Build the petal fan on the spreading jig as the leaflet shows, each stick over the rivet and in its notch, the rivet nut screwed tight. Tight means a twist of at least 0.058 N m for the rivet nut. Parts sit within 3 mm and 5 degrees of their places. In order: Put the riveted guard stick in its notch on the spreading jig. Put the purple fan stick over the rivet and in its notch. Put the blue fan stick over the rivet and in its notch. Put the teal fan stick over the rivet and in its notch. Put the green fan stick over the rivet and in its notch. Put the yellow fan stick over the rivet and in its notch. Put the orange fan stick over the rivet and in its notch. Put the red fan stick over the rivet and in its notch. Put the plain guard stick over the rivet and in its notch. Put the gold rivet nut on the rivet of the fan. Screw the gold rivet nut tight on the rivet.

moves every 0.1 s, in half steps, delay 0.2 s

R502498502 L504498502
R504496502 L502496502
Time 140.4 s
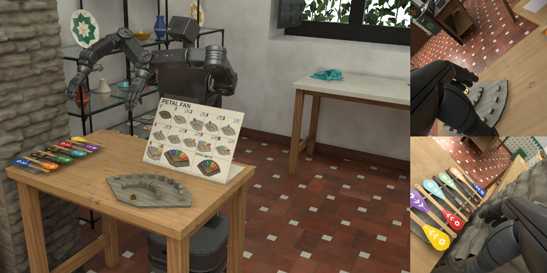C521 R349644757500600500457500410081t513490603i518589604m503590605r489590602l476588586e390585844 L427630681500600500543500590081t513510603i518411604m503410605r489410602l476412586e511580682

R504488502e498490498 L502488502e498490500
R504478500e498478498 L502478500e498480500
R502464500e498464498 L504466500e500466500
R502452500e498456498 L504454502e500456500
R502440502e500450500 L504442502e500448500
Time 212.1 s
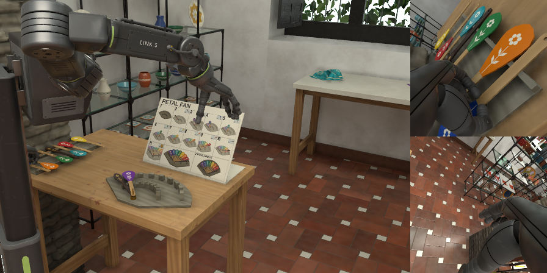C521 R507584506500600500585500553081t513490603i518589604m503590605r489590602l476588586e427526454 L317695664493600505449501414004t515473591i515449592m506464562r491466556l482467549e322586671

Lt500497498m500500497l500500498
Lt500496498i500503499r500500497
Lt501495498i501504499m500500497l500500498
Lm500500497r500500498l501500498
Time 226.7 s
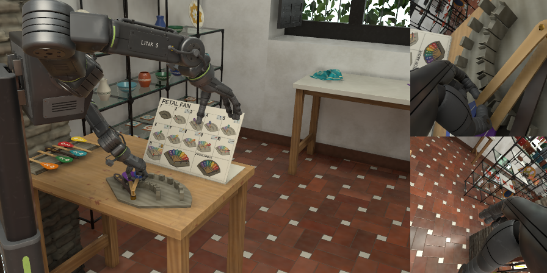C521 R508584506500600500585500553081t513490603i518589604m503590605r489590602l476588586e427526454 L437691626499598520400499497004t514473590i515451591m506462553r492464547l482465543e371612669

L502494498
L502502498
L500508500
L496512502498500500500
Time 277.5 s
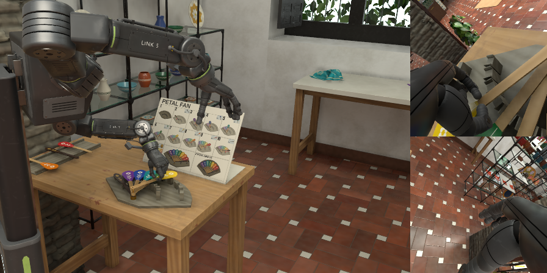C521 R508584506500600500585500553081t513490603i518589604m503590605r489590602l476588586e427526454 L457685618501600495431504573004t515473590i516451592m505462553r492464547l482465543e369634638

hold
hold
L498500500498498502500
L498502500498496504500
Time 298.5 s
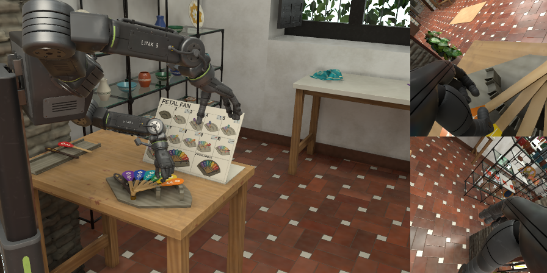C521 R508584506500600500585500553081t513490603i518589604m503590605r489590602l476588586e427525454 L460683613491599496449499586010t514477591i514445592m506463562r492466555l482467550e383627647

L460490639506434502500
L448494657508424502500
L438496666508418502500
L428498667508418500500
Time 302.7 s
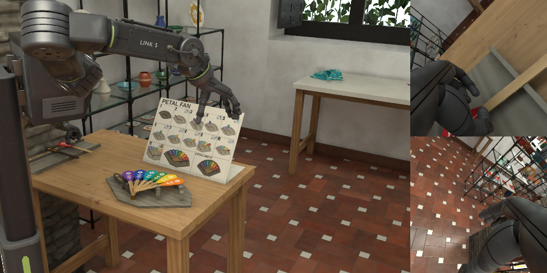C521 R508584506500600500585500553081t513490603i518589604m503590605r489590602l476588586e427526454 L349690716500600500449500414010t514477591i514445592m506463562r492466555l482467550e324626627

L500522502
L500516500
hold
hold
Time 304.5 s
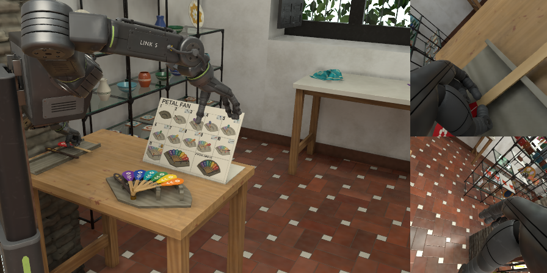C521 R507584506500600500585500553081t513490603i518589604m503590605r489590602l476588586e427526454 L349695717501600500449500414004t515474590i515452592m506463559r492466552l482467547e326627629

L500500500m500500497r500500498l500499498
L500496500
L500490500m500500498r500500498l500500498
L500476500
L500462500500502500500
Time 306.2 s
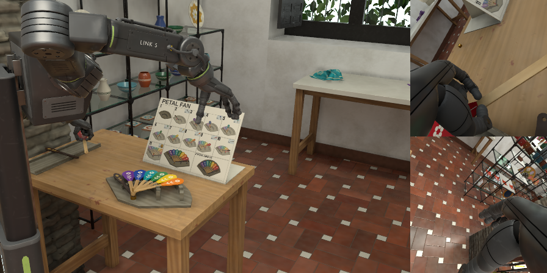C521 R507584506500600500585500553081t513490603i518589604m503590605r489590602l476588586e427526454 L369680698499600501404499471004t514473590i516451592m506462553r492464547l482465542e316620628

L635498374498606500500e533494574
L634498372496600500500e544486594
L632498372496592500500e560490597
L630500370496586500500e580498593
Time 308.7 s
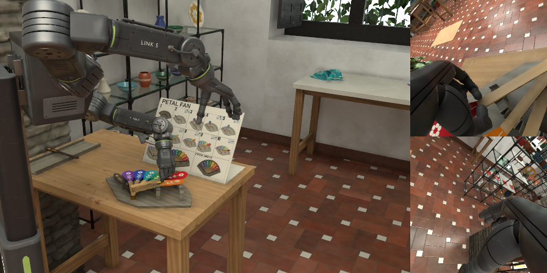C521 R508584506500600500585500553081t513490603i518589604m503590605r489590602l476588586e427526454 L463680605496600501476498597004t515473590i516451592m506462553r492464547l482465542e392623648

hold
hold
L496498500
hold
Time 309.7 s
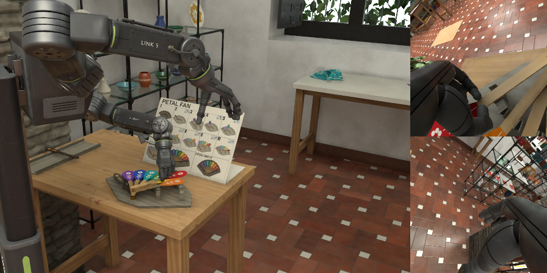C521 R508584506500600500585500553081t513490603i518589604m503590605r489590602l476588586e427526454 L463680605495600501476498597004t515474591i515452592m506462553r492464547l482465542e392622649

L498518500502502506500
L498520500
L496516500
hold
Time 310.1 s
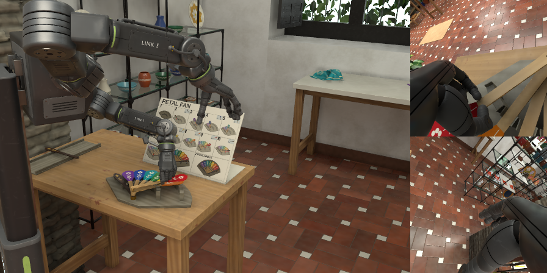C521 R508584506500600500585500553081t513490603i518589604m503590605r489590602l476588586e427526454 L463682606488599505480492598004t515474591i515452592m506462553r492464547l482465542e397620648

hold
hold
hold
L496502500500500498500
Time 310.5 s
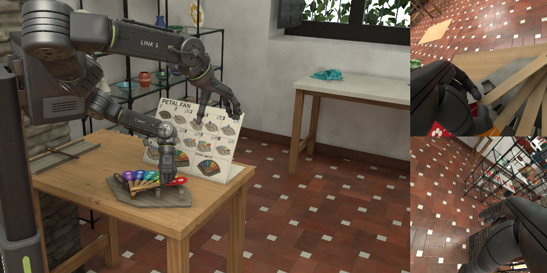C521 R508584506500600500585500553081t513490603i518589604m503590605r489590602l476588586e427526454 L463685606488599505480492598004t515474591i515452592m506462553r492464547l482465542e398620647

L496506500
L498508500500500496500
L500508502i501505498
hold
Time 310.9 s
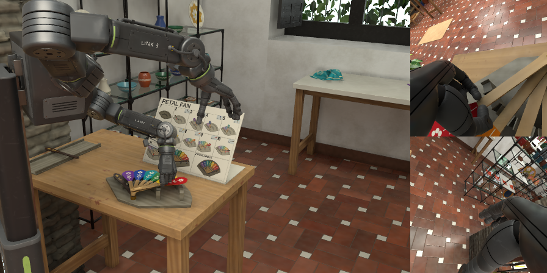C521 R508584506500600500585500553081t513490603i518589604m503590605r489590602l476588586e427526454 L463685605488599505480493598004t515474591i515452592m506462553r492464547l482465542e397621647

L498502500
L498504500498500504500
L498508500498500508500
L500512500497500512500
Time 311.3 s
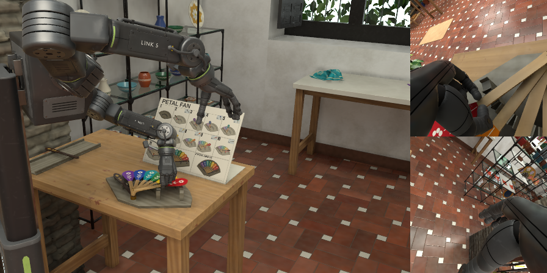C521 R508584506500600500585500553081t513490603i518589604m503590605r489590602l476588586e427526454 L463686606489599505480493598004t515474591i515452592m506462553r492464547l482465542e397621647

L500512502497500514500e529490486
Le523490491
L498504502
hold
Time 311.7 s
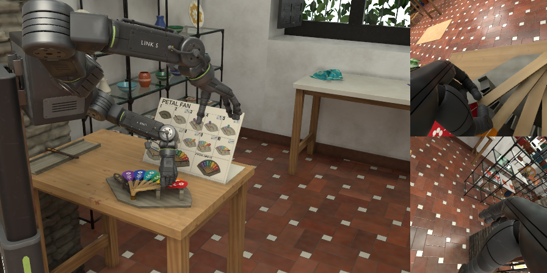C521 R508584506500600500585500553081t513490603i518589604m503590605r489590602l476588586e427526454 L463688605484599504480493598004t515474591i515452592m506462553r492464547l482465542e400620644

hold
hold
Lt500497499i501503499
Lt500501500i500501500
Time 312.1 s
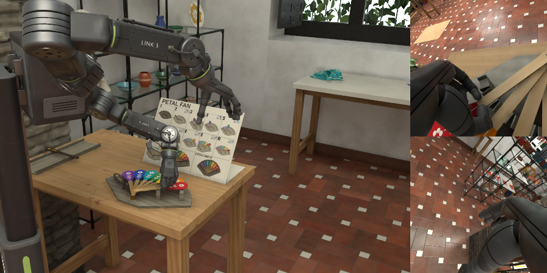C521 R508584506500600500585500553081t513490603i518589604m503590605r489590602l476588586e427525454 L463688606481598503480493598004t515474591i515452592m506462553r492464547l482465542e402620644

L498500500i500499500e506494506
Lt500502500i500498500
Lt500503500i500497500
Lt499504500i499493500m500501503r500500502l500501503
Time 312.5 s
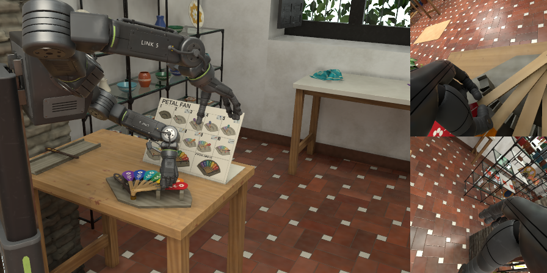C521 R508584506500600500585500553081t513490603i518589604m503590605r489590602l476588586e427525454 L463689605481598503480493598005t515474591i515452592m506462553r492464547l482465542e402619644

Lt499502500i499495499m500500505r500501503
Lt499500500m500500505r500502506l500502505
Lm500500505l500500503
Lm500501504r500500503l500500502
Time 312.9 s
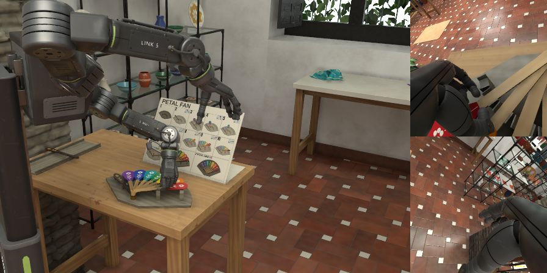C521 R508584506500600500585500553081t513490603i518589604m503590605r489590602l476588586e427526454 L463689606481598503480493598011t515478591i515445592m506463556r492465549l482466545e402619645

Lm500501503r500500502l500500501
L496500500l500500501
Lr500500502l501501502e506494504
hold
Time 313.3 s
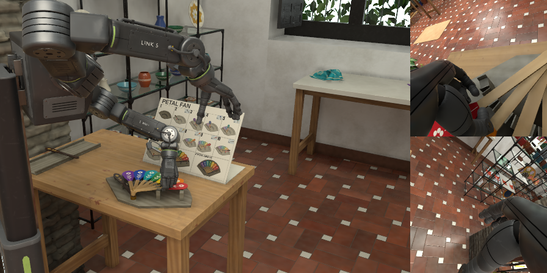C521 R508584506500600500585500553081t513490603i518589604m503590605r489590602l476588586e427526454 L463689606481598503480493598010t514477591i515445591m506464561r492466554l482466548e402619645

L498498502m500500501
L498498502
L498492502
L498486500
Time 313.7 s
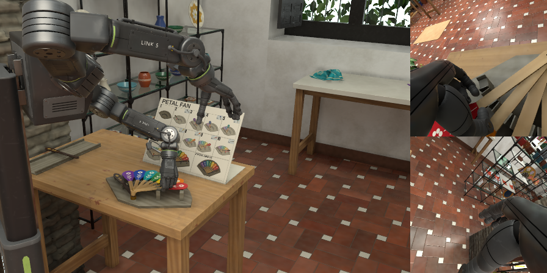C521 R508584506500600500585500553081t513490603i518589604m503590605r489590602l476588586e427526454 L463689605481598503480493598010t514477591i515445591m506464562r492466555l482467550e403618645

L498476500
L498466500
L496458500
L496454500
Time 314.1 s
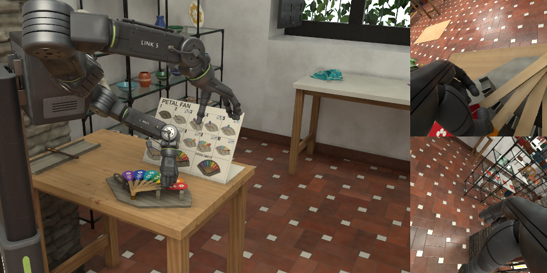C521 R508584506500600500585500553081t513490603i518589604m503590605r489590602l476588586e427526454 L463687606481598503480493598010t514477591i515445591m506464563r492466556l482467550e403618646

L496462500
Le505488514
L498488500
hold
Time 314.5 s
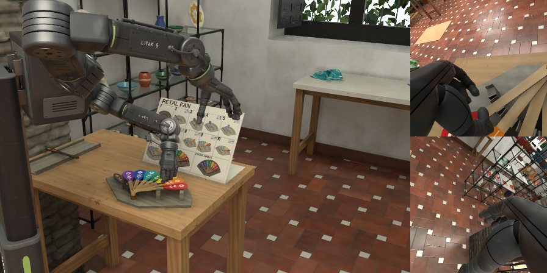C521 R508584506500600500585500553081t513490603i518589604m503590605r489590602l476588586e427526454 L463680605482598503480493598010t514477591i515445591m506464563r492466556l482467550e402616650

hold
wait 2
Lt500502503i500496505m499500503
Lt500511511i500486512m499496519
Lt500522514i502475513m499476537
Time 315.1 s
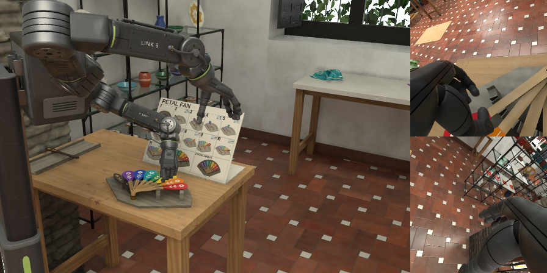C521 R508584506500600500585500553081t513490603i518589604m503590605r489590602l476588586e427526454 L463679605481598503480493598010t514477591i515445591m506464563r492466556l482467550e402615651

Lt501528508i503475507m499456536
Lt499521502i505483501m500456521
Li504492498m502469505
Lt498505499m501485500
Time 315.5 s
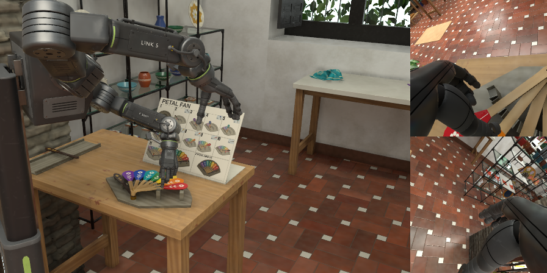C521 R508584506500600500585500553081t513490603i518589604m503590605r489590602l476588586e427526454 L463679606481598503480493598055t514498605i516419606m503442600r492466556l482467550e402615651

hold
hold
L491500511504496500500t500498501i500501500m500503500
L481500523508490502500t500492501i500506500m500509500
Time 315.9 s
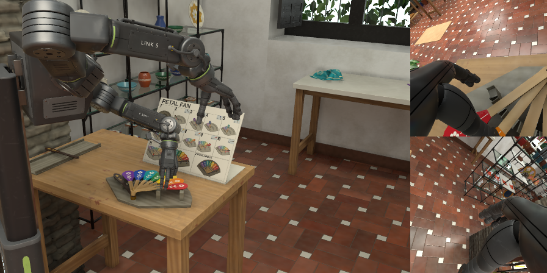C521 R508584506500600500585500553081t513490603i518589604m503590605r489590602l476588586e427526454 L463679606481598503480493598081t513510603i519414605m505411605r492466556l482467550e402615651

L469502542514482501500t500488501i501509500m500512500
L457502557518474501500t500489501m500512500
L443502578524464503500t500493500i500508499m500512500
L428500593528456504500t500496499i500509500m500512500
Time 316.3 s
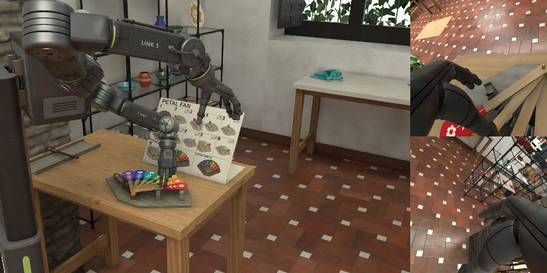C521 R508584506500600500585500553081t513490603i518589604m503590605r489590602l476588586e427526454 L461679608481598506476490597071t513504604i520422606m505419605r492466556l482467550e400615653

L414500605532448506500t500497498i500510500m500512500
L407500612533442508500t500492499i500511500m500512500
L397500619531436508500t500490500i500512500m500511500
L389500621527434508500t500488500i500506500m500505500
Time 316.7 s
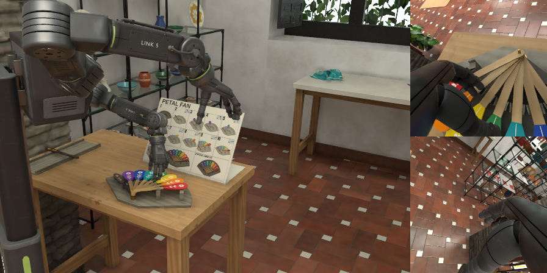C521 R508584506500600500585500553081t513490603i518589604m503590605r489590602l476588586e427526454 L451680622477596515456476586049t513495605i520432606m505434605r492466556l482467550e387613663

L385500621522432507500t500489500i500505500m500503500
L387500615518432505500t500499500m500502500
L396500601514438503500t500497499i499505499m500504499r500500499l500500499e383474513
L407500586512446503500t500496500i500501500m501500500r499500500l500500501e385498487
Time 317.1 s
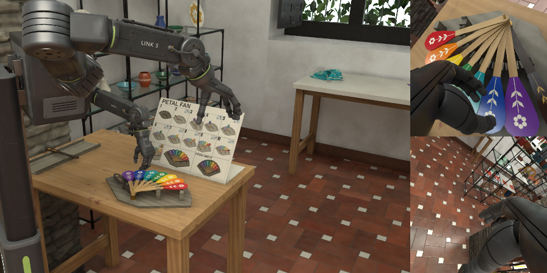C521 R508584506500600500585500553081t513490603i518589604m503590605r489590602l476588586e427526454 L435680641467592520431462561026t513482605i520443606m505443605r492466556l482467550e368607672

L416500571508454502500t500496499i500501499m500501499l500500501e392518467
L424500563508460502500t500493499i500503499m500503499r500500498l500500499e399524456
L427500557506462500500t500501500i500499500m500499500r501500500l500500499e409522451
L429500554506464498500t500497500i500501500m500501500e415518451
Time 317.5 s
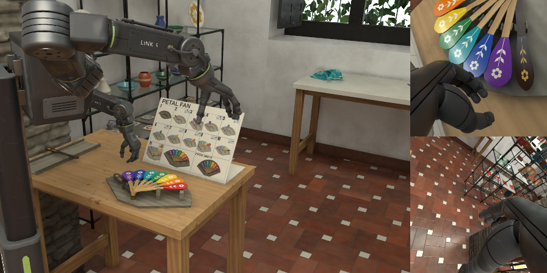C521 R508584506500600500585500553081t513490603i518589604m503590605r489590602l476588586e427526454 L420680656460591514416458533020t513478604i520446605m505445605r491466555l482467550e350605673

L429500552504464498500t500501501i500497501m500498501r500500501l500500501e419514449
L425500553504464496500e423510447
L421500553504460496500e422508443
L415500553504458494500m500499500e422504437
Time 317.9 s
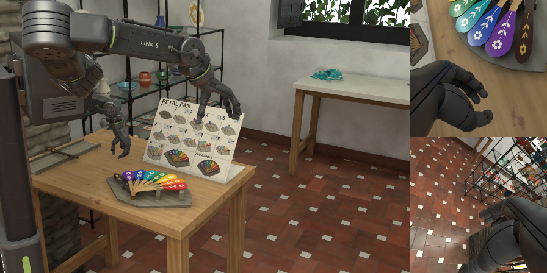C521 R508584506500600500585500553081t513490603i518589604m503590605r489590602l476588586e427526454 L409680665459591508410458514017t513476604i520446605m505446605r492466555l482467549e335608666

L407502556506454492500e422502431
L399500560505452488500e421504417
L386500563507446486500e425516392
L372500568507440482500e436532366
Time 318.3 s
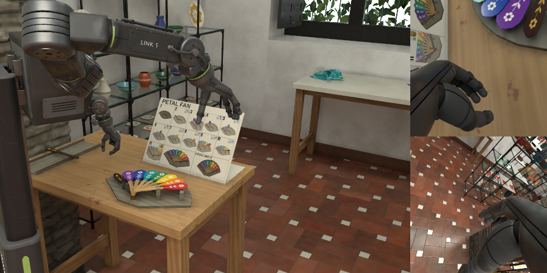C521 R508584506500600500585500553081t513490603i518589604m503590605r489590602l476588586e427526454 L396679674461592500408461493020t513477605i520445606m505445605r492466555l482467550e323608657

L352506571511434479500e456550340
L336512572513430475500e484558331
L324522565516426473500e495548346
L321530559520426471500e500528376
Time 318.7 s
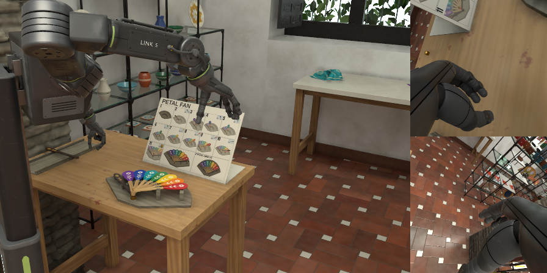C521 R508584506500600500585500553081t513490603i518589604m503590605r489590602l476588586e427526454 L379679684472596492411472464020t513477605i520445606m505445605r492466555l482467550e312612638

L333536548522430473500e500516408
L354536541523438477500e504510434
L384534529519452483500
L413526519515464487500
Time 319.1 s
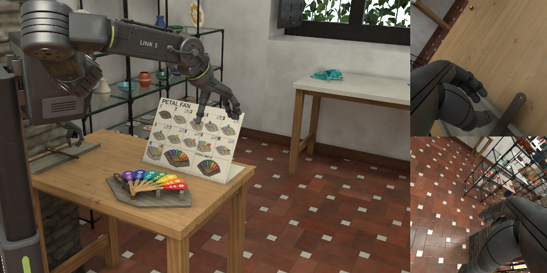C521 R507584506500600500585500553081t513490603i518589604m503590605r489590602l476588586e427526454 L353683695491599494429490430020t513477605i520444606m505445605r492466555l482467550e311618618

L446518509509478491500
L474510504506488496500
L492506500
hold
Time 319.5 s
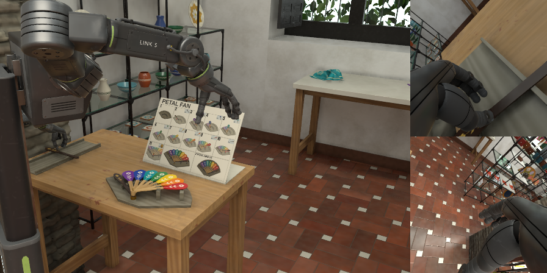C521 R507584506500600500585500553081t513490603i518589604m503590605r489590602l476588586e427526454 L337687700501600502447502415020t513477605i520444606m505445605r492466555l482467550e311618612

hold
hold
hold
hold
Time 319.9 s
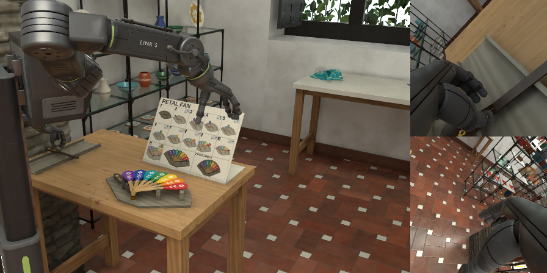C521 R507584506500600500585500553081t513490603i518589604m503590605r489590602l476588586e427526454 L336687700502600503449503414020t513477605i520444606m505445605r492466555l482467550e312619612

L504502500
hold
hold
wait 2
L500508500
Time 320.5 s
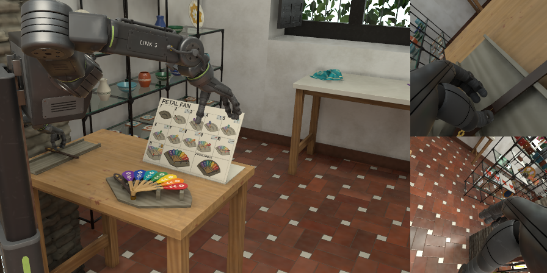C521 R507584506500600500585500553081t513490603i518589604m503590605r489590602l476588586e427526454 L336688700502600503449503414020t513477605i520444606m505445605r492466555l482467550e312619612

L498516500502500498500
L498524502
L500526500
L500522502
L500516500
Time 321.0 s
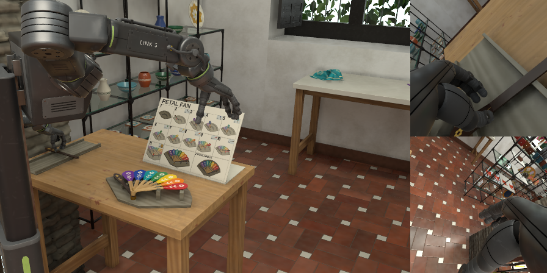C521 R507584506500600500585500553081t513490603i518589604m503590605r489590602l476588586e427526454 L336689700502600503449504414020t513477605i520444606m505445605r492466555l482467550e313620612

L500510500
hold
hold
hold
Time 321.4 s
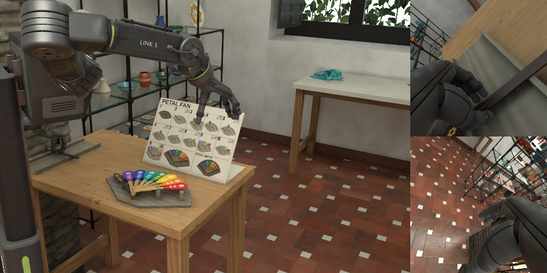C521 R507584506500600500585500553081t513490603i518589604m503590605r489590602l476588586e427526454 L336693700503600504449504414020t513477605i520444606m505445605r492466555l482467550e314621613

Lt500497500i500504500m500503500
Lt500494500i500506500m500505500
Li500506500m500505500
Li500507500m500503500
Lt500497499i500502499m500501499
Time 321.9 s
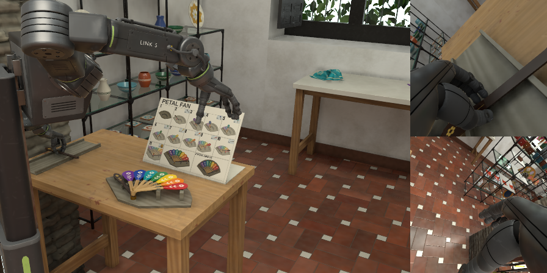C521 R507584506500600500585500553081t513490603i518589604m503590605r489590602l476588586e427526454 L336693700503600504449504414014t513475605i520448606m505447605r492466555l482467550e314621612

Lt500492497i499504498m500503498r500500499l500500499
Lt501487496i499505498m500505498r500500497l501500498
Li499505498
Ll501500498
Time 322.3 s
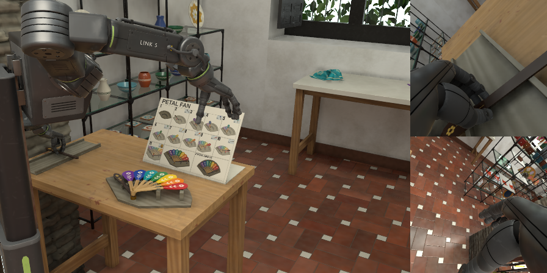C521 R507584506500600500585500553081t513490603i518589604m503590605r489590602l476588586e427526454 L336693700502600504449504414012t513474605i520450606m505448605r492466555l482467550e314621612

Li499506498r500500498l501500498
Lr500500498
Lr500500498l500500498
hold
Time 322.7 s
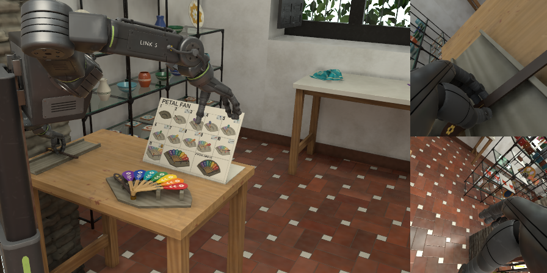C521 R507584506500600500585500553081t513490603i518589604m503590605r489590602l476588586e427526454 L336693700502600504449504414011t513473604i520450606m505448605r492466551l483467547e314621612

Lr500500498l500500498
hold
L500496502
L500492502r500499498l500499499
L500482500
L500470500
L504460498500504500500
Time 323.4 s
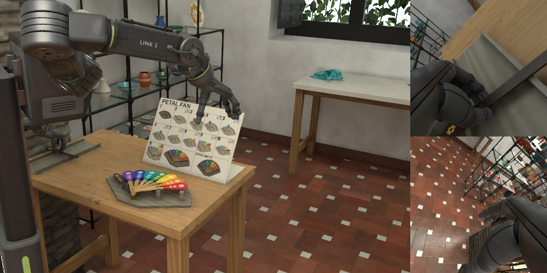C521 R507584506500600500585500553081t513490603i518589604m503590605r489590602l476588586e427526454 L336692700503600504449504414011t513473604i520450606m505448605r492466549l482467544e314621612

L514452495500512500500m499506497r499499499l500499499
L530452492500526500500
L543458487500538500500
L563466480500554500500
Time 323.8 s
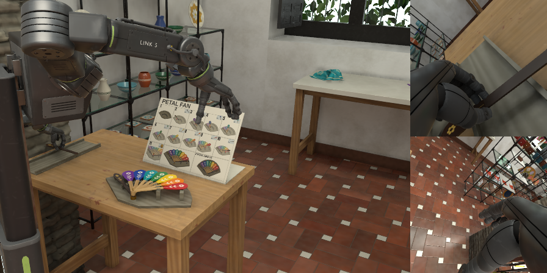C521 R507584506500600500585500553081t513490603i518589604m503590605r489590602l476588586e427526454 L337687700502600504447504415011t513473605i520450606m505448605r492465547l482466543e312619611

L581478473500570502500
L598486464500584502500
L610492457500594502500
L623496450500602500500
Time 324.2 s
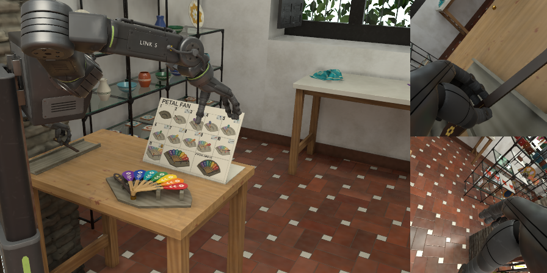C521 R507584506500600500585500553081t513490603i518589604m503590605r489590602l476588586e427526454 L345681697502600503427504431011t513473605i520450606m505449605r491465547l482465543e308615614

L635498442500610500500
L646500433500616500500
L654500424500618500500
L655500418500614500500
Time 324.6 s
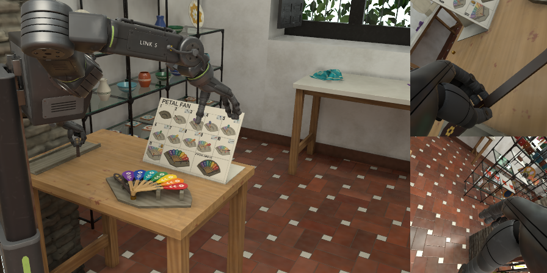C521 R507584506500600500585500553081t513490603i518589604m503590605r489590602l476588586e427526454 L364680689502600503403503478011t513473605i520450606m505449605r491465547l482465543e308614624

L651498413500610498500t502489497m500505499r500499500
L649498409500602498500
L644496405500596498500e596514594
L642496399500590498500e606506600
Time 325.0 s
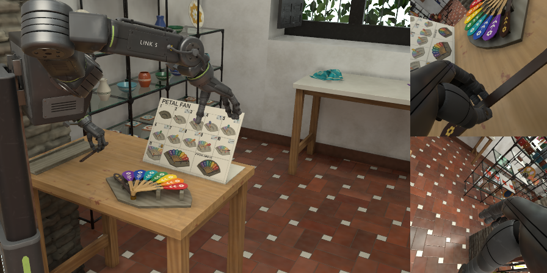C521 R508584506500600500585500553081t513490603i518589604m503590605r489590602l476588586e427526454 L388680677503600502408502539011t513473605i520450606m505449605r491465547l482465543e316615639

L638498395500584498500e618502593
L634498392500576498500e629504578
L629498388500568498500e638504564
L625498384500560496500e643508545
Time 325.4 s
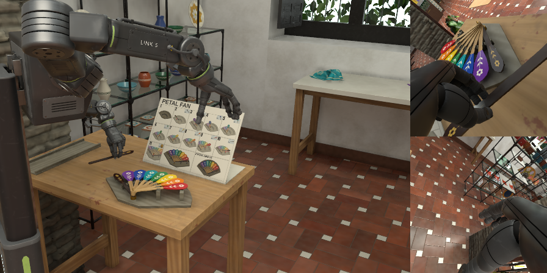C521 R508584506500600500585500553081t513490603i518589604m503590605r489590602l476588586e427526454 L411680661504600500439502579011t514473605i520450606m505449606r491464547l482465543e332617654

L623498380500554496500e646510527
L621498376500548496500e651510509
L618496371500542496500e654510491
L616494365500536496500t500489496m500505497e651508475
